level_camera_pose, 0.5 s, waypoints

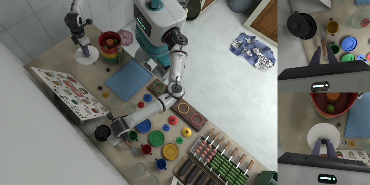R -296 882 661, 0 100 -1, 65 0 -76, 23. L -52 948 153, 0 100 0, 69 0 72, 26. Base. Camera 1045, 3 91 41, 100 -4 0
R426720415500600499565500424023 L487737288500600500569500572026 B500500500

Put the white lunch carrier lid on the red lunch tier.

R442701428500600500564500423000
